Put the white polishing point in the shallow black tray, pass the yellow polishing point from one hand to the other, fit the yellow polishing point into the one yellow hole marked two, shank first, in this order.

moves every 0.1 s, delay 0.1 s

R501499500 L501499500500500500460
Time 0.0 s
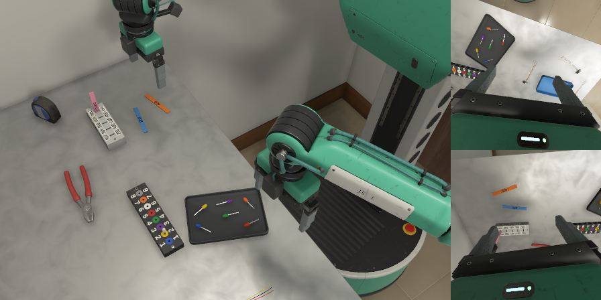C553 R451702459500600500563500423110e476676544 L527697361500600500564500423110e610652321

L498502501499499501460
L492506503497498502460
L482513506495496504460
L471519509492493506462
L462525510489490507500
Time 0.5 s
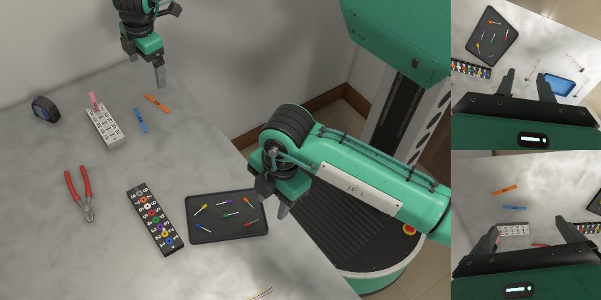C553 R451702459500600500563500423110e476676543 L521701363497600495567498426031e607653323

L457528512488489508500
L455530513487489509500
L455530513487490510500
L455530513487490510500e459512532
L454530512487489510500e457511537
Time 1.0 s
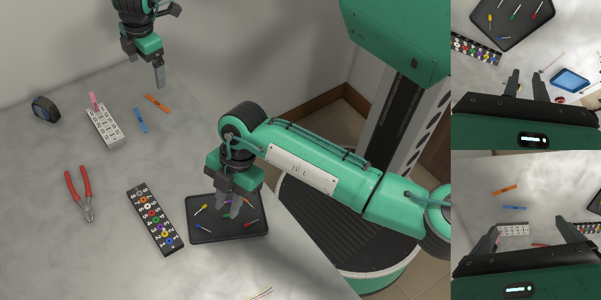C553 R451702459500600500563500423110e476676543 L498716369486595472581494441026e587660335

L454530512487489510500
L455530512487489510500
L457529512487489509500
L460527511488490509500
L468520509490493508500
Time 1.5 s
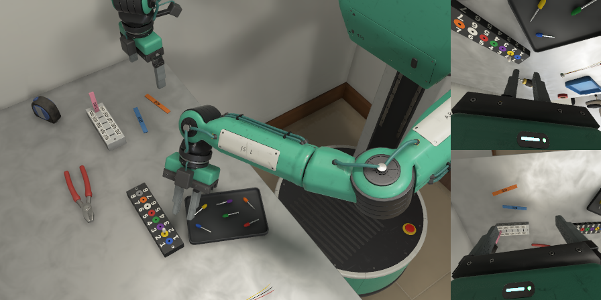C553 R451702459500600500563500423110e476676543 L474732376480583448591496459026e567667357

L478514506493495506500
L489506503496497503500
L497502501
L501499500500500501500
hold
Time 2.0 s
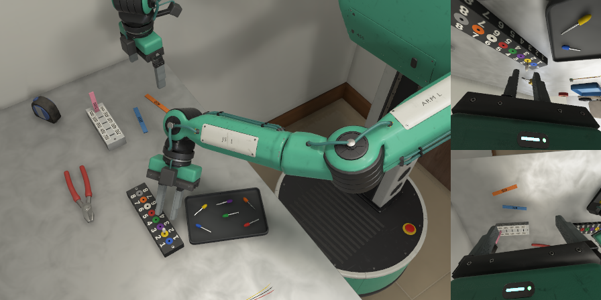C553 R451702459500600500563500423110e476676543 L466738378479577439594499466026e559672372

hold
L501501499
L500504497e498499504
L500508494
L500511491
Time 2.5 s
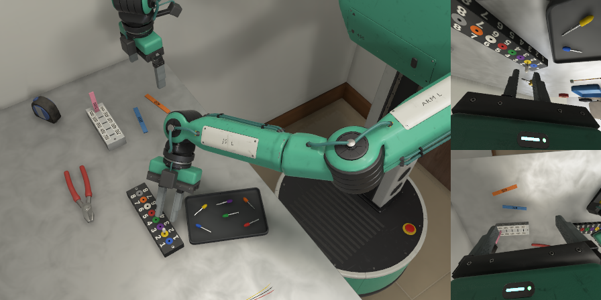C553 R451702459500600500563500423110e476676543 L465739377478577440594500466026e559672372

R502499500 L500513491
L499512491
L500510494
L501507496
hold
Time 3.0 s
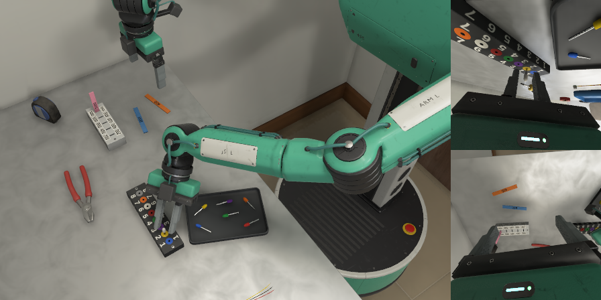C553 R451702459500600500563500423110e476676543 L465746373478577440594500466026e559675374

hold
L501499500500500501474
hold
hold
hold
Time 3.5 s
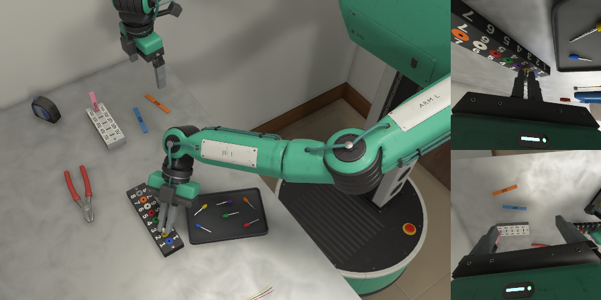C553 R451702459500600500563500423110e476676543 L464746373478577440594500466007e560675374

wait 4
L502497500
hold
hold
hold
L502496500
L503492500
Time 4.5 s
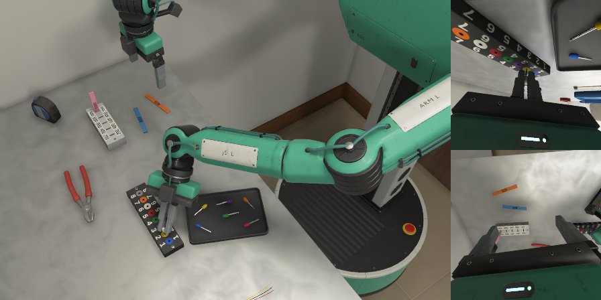C553 R451702459500600500563500423110e476676543 L465746373478577440594500466007e560675373

L502486500
L502484500
L503485500501500499500
L504488501502500499500
L506489502506500498500
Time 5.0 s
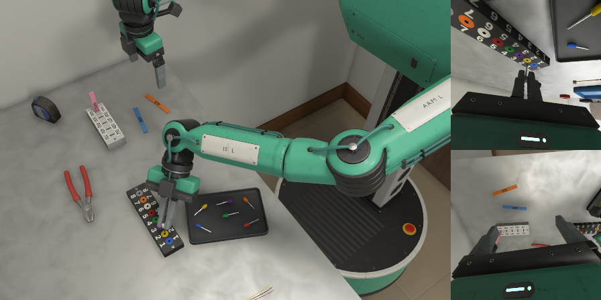C553 R451702459500600500563500423110e476676543 L465740373478577440594500466007e560673371

L509491502510500497500e504494489
L512495503514500495500e506496487
L514500505517500494500e508501488
L515503505519500494500e509505488
L515503505519500494500
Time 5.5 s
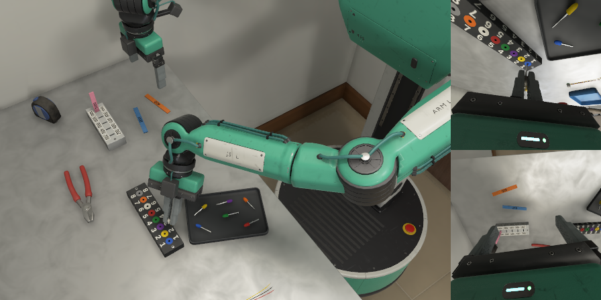C553 R451702459500600500563500423110e476677543 L469738375484588456594500466007e563671364

L516503505519500493500
L516502505518500493500
L516502505518500493500
L516503504519500494500
L515503505519500494500
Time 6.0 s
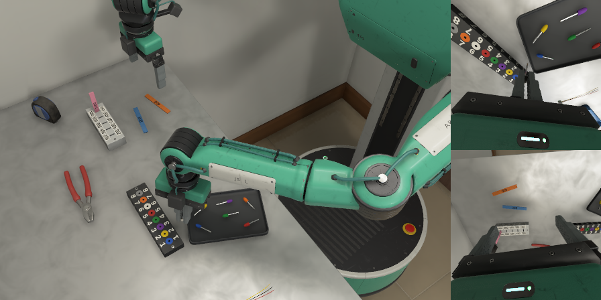C553 R451702459500600500563500423110e476677543 L477739377496599487594500466007e568674358

L515503504518500494500
L515503505518500493500
L516503505519500493500
L516502506519500494500
L516503505518500494500
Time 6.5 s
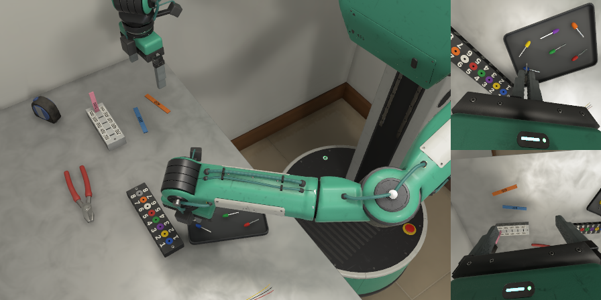C553 R451702459500600500563500423110e476676543 L484741380508597521594500466007e572680357

L515503504518500494500
L515503505518500493500
L514502505517500494500
L513502505515501495500
L511501503511501496500
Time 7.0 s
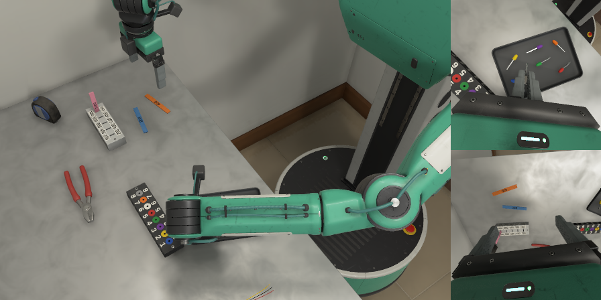C553 R451702459500600500563500423110e476676543 L491743382518584551594500466007e574685359

L507500502507500497500
L504499501504500499500
hold
L502499500
hold
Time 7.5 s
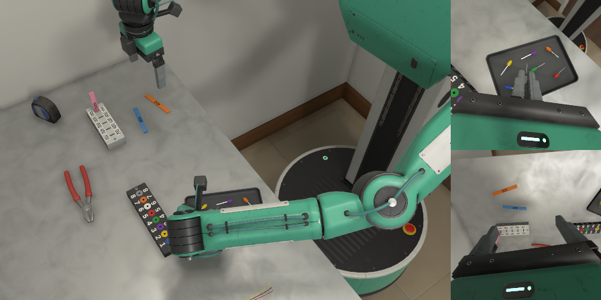C553 R451702459500600500563500423110e476676544 L494744383522576561594500465007e573686360

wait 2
L502502500
L502505500
L502509501499499500500
L502511501
L502512501
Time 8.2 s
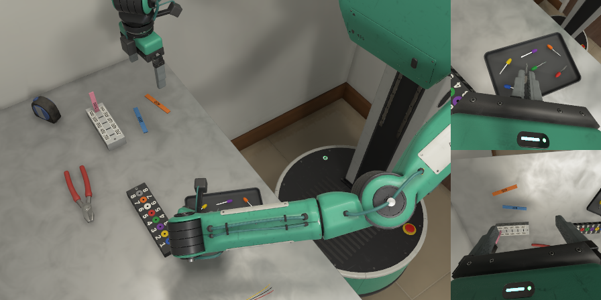C553 R451702459500600500563500423110e476676544 L494747383522577560594500466007e573687361

L502510501
L501506501500500500500
L501503500500500500510
L501500500500500500509
L502499500
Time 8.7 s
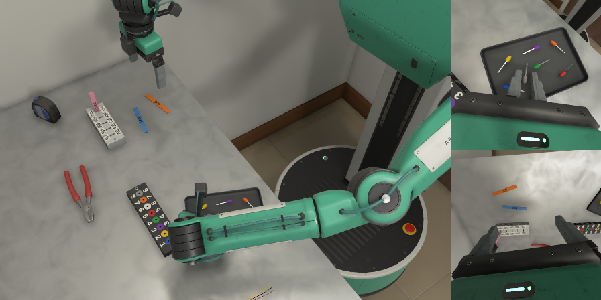C553 R451702459500600500563500423110e476676543 L494751383522577560594500466017e572688364

hold
hold
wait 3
R502499499500501500460 L502494500e497494499
R502499498500502500460e498495499 L502489500
R503499497500502499460e497493499 L501483500499501501500
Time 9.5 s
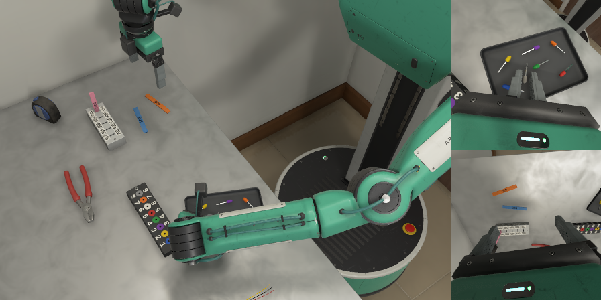C553 R451702459500600500563500422097e476677543 L494751383522577560594499466016e572687363

R504499496499504498460e497494498 L500481502497502502508
R505500493499505497467e497497496 L498482503494505504500
R505501492499506497500e497498494 L496487503491507505500
R505501490498508496500e496495494 L494493502489509507500
R506501489498509496500e496493496 L493498503488510508500
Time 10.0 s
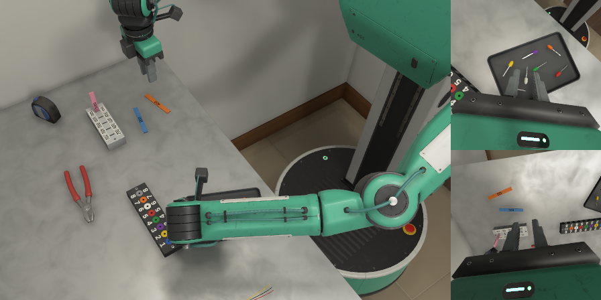C553 R452702456504600499557497418024e475674543 L493743384522582552592501460024e573684359

R506501489498509496500e495491493 L493500504487510509500
R506501489498509495500e497497493 L492499504487510509500
R506501489498509495500 L493500503486510509500
R507502489498509495500 L493500504486510509500
R506501489499508496500 L492500504487510509500
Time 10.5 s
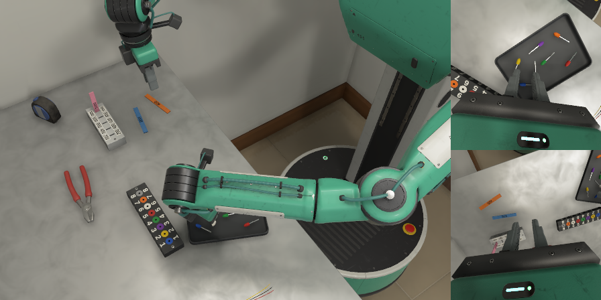C553 R455704451512599494542489410024e474671540 L488743386515595528582503444024e572681359

R505501491499507497500 L492499503487510508500
R505500493499506497500 L493500503488510508500
R504500494499505498500 L494499503489508507500
R503499495499503499500 L496500502492506505500
R503499497499502499500 L498499501495504504500
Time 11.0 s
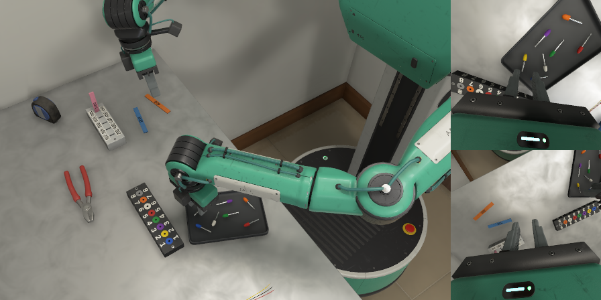C553 R456705446517598490530485406024e473673538 L483743388504600504571500430024e570679359

L500499501
hold
R501499500 L502499500500500500500
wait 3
R503498500
hold
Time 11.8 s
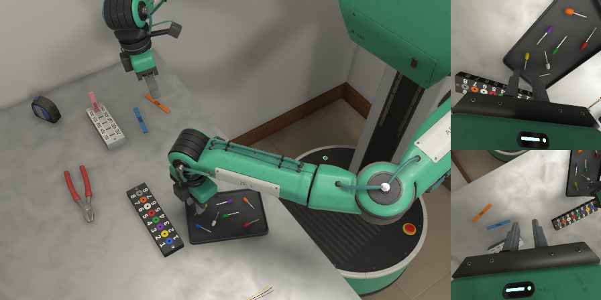C553 R457705445518598489528484405024e473674538 L483744388500600500568500427024e570679359

hold
R502498500 L501499500
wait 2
L502503500500500500487
L501508499
L501514499500499500500
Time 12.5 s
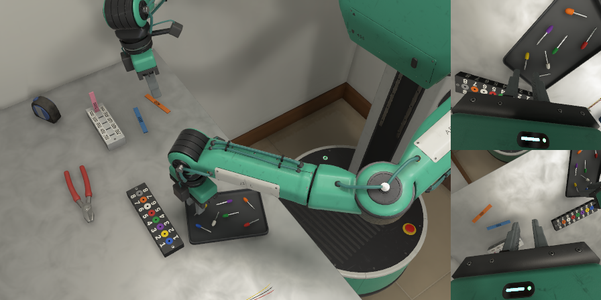C553 R457705445518598489528484405024e473674538 L482744388501600500568500427022e570679359

L501516499
L501515500500499501500e498504505
L501512500
L501507500
L502503500
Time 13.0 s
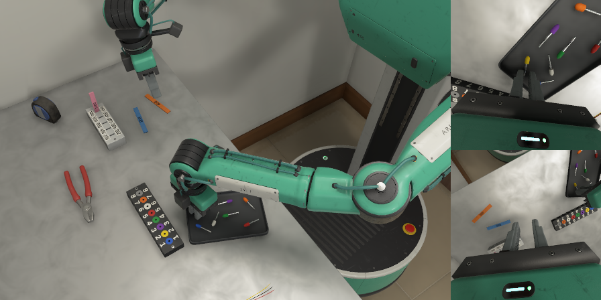C553 R457705445518598489528484405024e473674538 L482752388500600500569500428011e570681361

hold
hold
hold
L501499500500500500489
hold
hold
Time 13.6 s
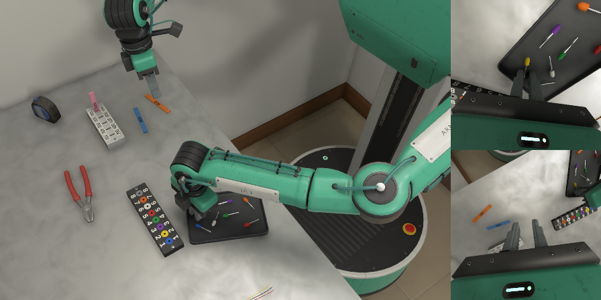C553 R457705445518598489528484405024e473674538 L482753388500600500569500428007e570682361

hold
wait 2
R502499497500502499500 L502495500
R504500494500505498500 L502491500
R506501489499509496500 L501485500501499500500
R508503484498513494500 L501480500502498499500
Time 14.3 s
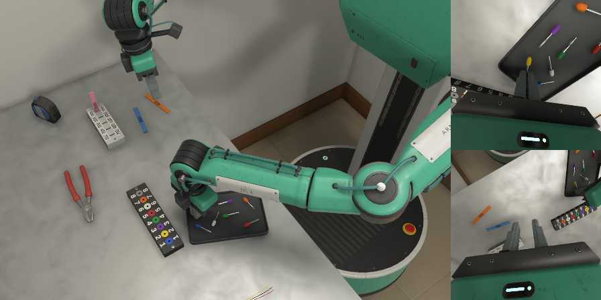C553 R458705444519598488525484405024e473674537 L482751388500600500569500428002e571681360

R510504481497515492500 L501479499505497498500
R511504479497516491500 L501483499508495497500
R511504479496517491500 L501488498511492497500
R511503478496518492500 L502491499513490496500
R511504479497518492500 L502493498514489496500
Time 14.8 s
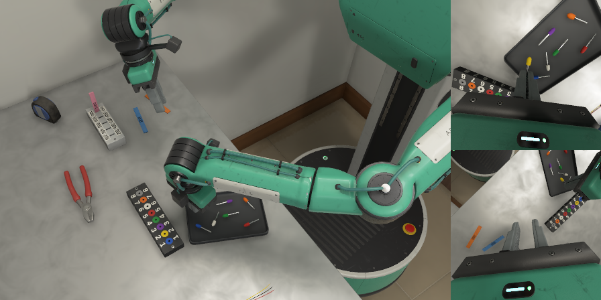C553 R462707434528593477496477403024e474679532 L482743387504599511575504434002e570679359

R511504478497517491500 L501493498514489496500
R510504478497517491500 L501494498514489496500
R510504478497518491500 L501494498514489496500
R511503479496518492500 L501494498515489495500
R512503479496517492500 L501493498515489495500
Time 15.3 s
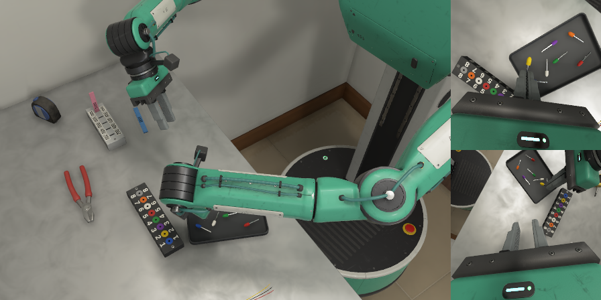C553 R466710423532587463462476411024e476685529 L482740386507593536587512452002e571682359

R511504479497517491500 L501493499515489496500
R510504478497517491500 L501494499514489496500
R510504478497518492500 L502494498514489496500
R511504478496518492500 L502494499514489496500
R511504479496517491500 L502493498515489496500
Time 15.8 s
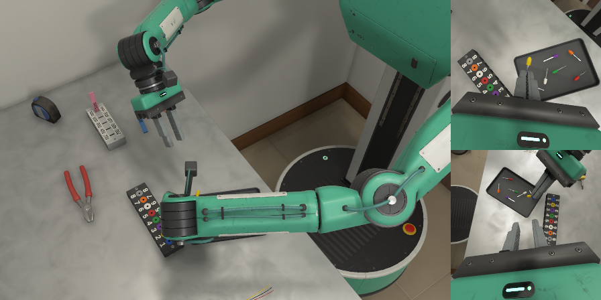C553 R471712411531579447433479429024e479691527 L482737385504579561596514475002e572684360

R511503478496517491500 L501493498515489495500
R510504479497518492500 L501494498515489495500
R511504478497518492500 L501494499514489496500
R511504478497517491500 L502493499514489496500e504505499
R510503479497517491500 L502493498514489496500
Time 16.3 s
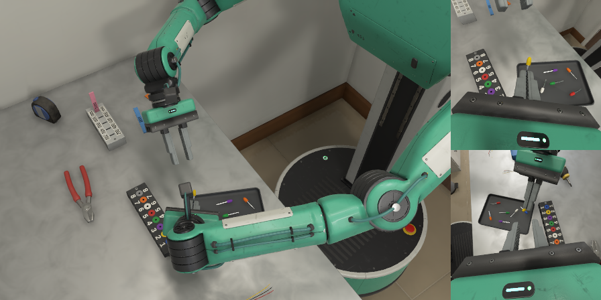C553 R476715400524571434411488455024e483698524 L482735384496561579600509498002e574688361

R510503480497516492500 L502495498514490496500
R509503482497515493500 L501495499512491497500
R507502487498511495500 L501495500509493498500
R505501492498507497500 L502497500506496498500
L502497500503498499500
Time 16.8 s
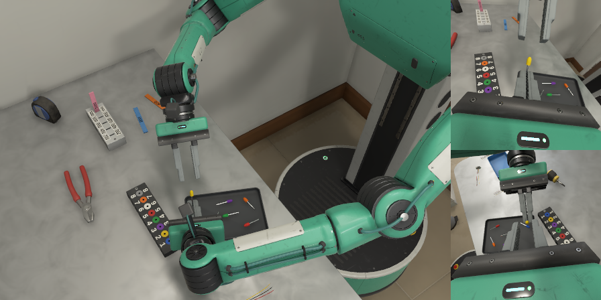C553 R479717390514565425402500481024e488705520 L481732384485543589599501516002e578692360

hold
hold
R501499500
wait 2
R502502498
R502505495
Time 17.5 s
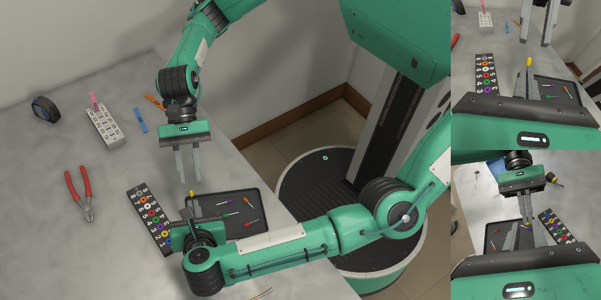C553 R480717389513564424401500483024e489706519 L481732383484541590598500517002e579693360

R502510492501500501500
R502512490
R503513490
R503512491
R503508493e505507491
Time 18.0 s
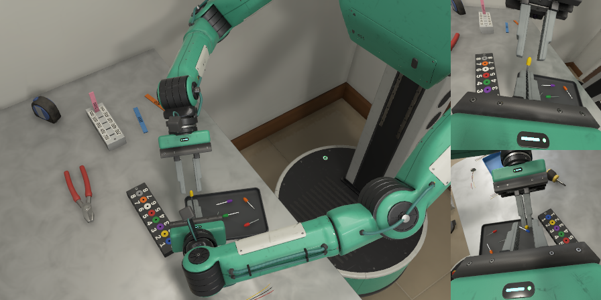C553 R480723385513565425401500483024e490708516 L481732383484541590598500517002e579693360

R502504496
R501501499
hold
R501499500500500500476
hold
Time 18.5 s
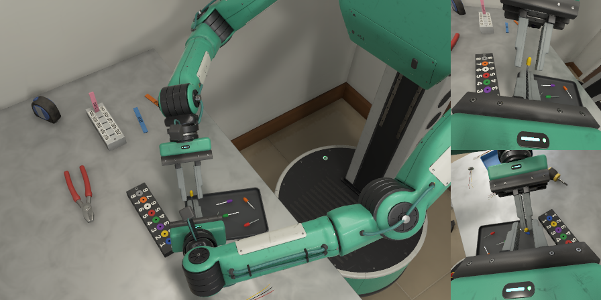C553 R480726383513565425401500483024e491710514 L481732383484541590598500517002e579693360

hold
R502499500
hold
hold
L501499500500500500514
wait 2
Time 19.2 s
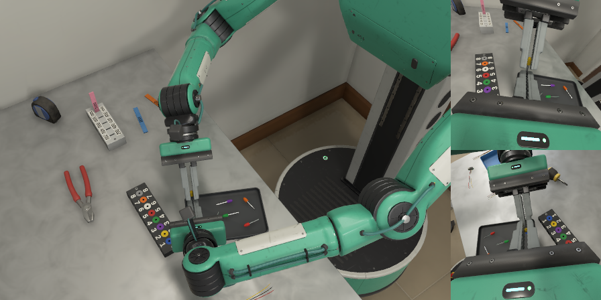C553 R480726383512565425401500483007e491710514 L482732383484541590598500517003e579693360

hold
L503497499
L503496494
R499500499501500501500 L506493486
R494502497504500501500 L509488478
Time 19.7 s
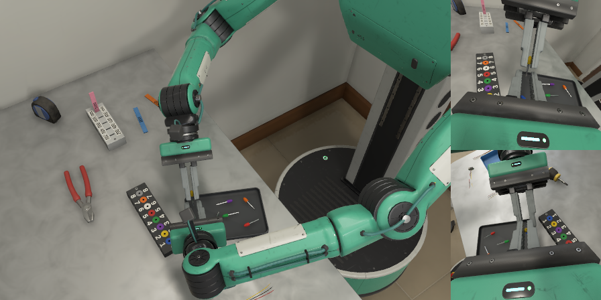C553 R480726383513565425401500483007e491710514 L482731382484541590598499517016e579693360

R487506492508500502500 L514486473500500500524
R478510487513500503500 L519486472
R472515485516501503500 L520488477
R470516484517501504500 L517491484
R474518487515500504500 L511495493
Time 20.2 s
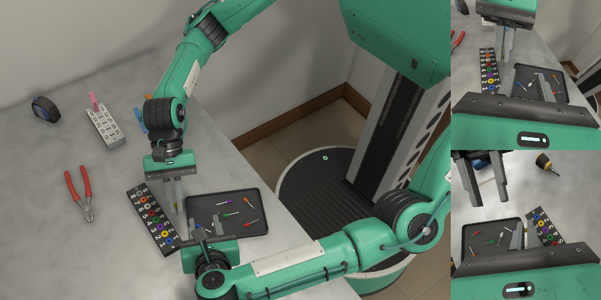C553 R470731378510579439401500484007e487704502 L489725369484541590598499517040e584691352

R481518491511500503500 L506497498
R490516495506500501500
R497511499503500501500
R500506501
R501502501
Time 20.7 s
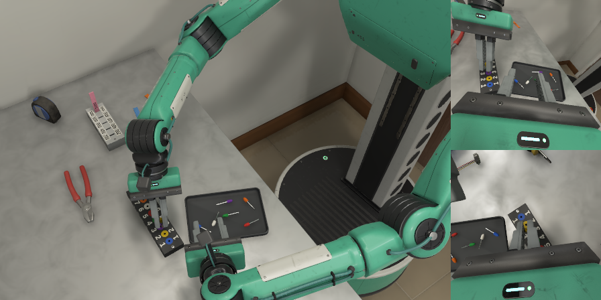C553 R463739374508587451401499483007e486699490 L491724367484541590598499517040e587692351

hold
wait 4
R500499501 L501499502
hold
hold
hold
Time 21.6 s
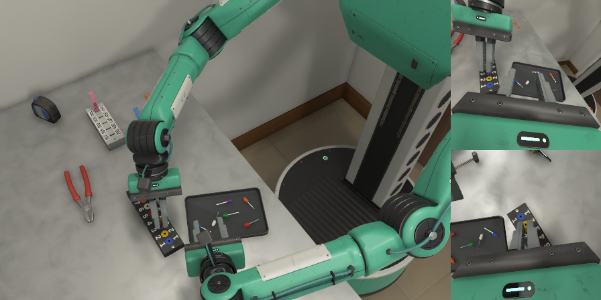C553 R462740374508587451401499483007e486699490 L491724368484541590598499517040e586692351

hold
R502499499
R502500498
R503501497501500500500
R503502496
R504502495502500500500
R503502497
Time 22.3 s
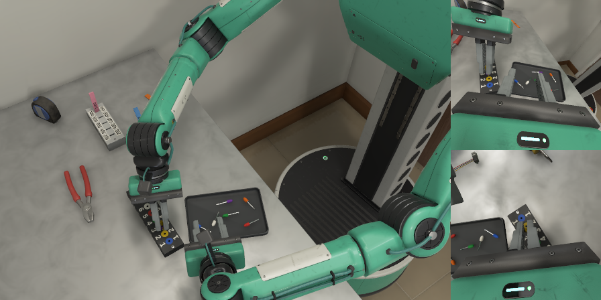C553 R463741373508587452401499483007e486699488 L491725368484541590598499517040e586692351

R502502499
R501503500
R501503500
R501503500
R501503501
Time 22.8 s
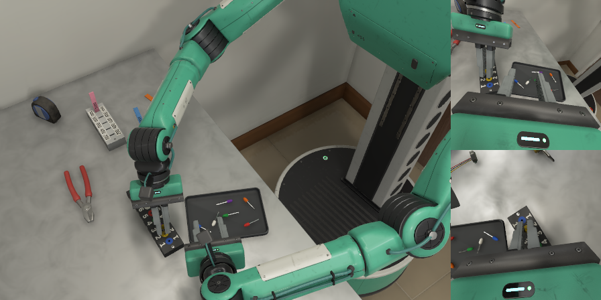C553 R463743372508588453401500483007e487699486 L491724368484541590598499517040e586692351

R501504501
R501505500
R501504500
R501504500
R501504500
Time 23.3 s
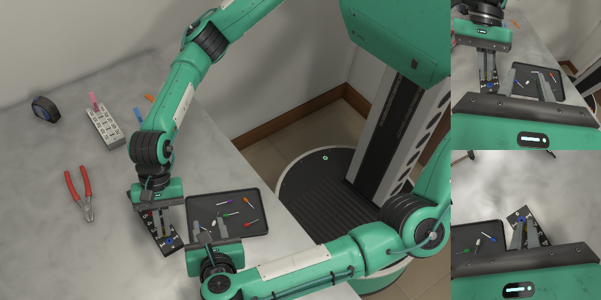C553 R464745372508588453401500483007e487700486 L491725368484541590598499517040e586692351

R501503500
hold
hold
R501500500500500500519
hold
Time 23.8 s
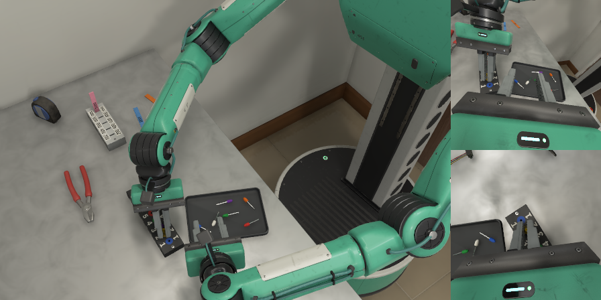C553 R464747372508588453401500483007e488700486 L491724368484541590598499517040e586692351

hold
R501499501
R501497501
R501493501
R501486501
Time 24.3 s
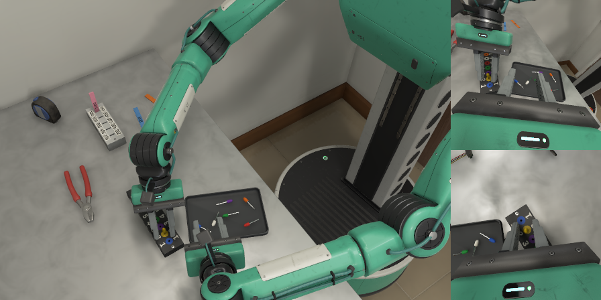C553 R464747372508588453401500483026e488700486 L491724368484541590598499517040e586692351

R500478502
R500470504500500500514
R499464509e493491503
R499462512
R499464514
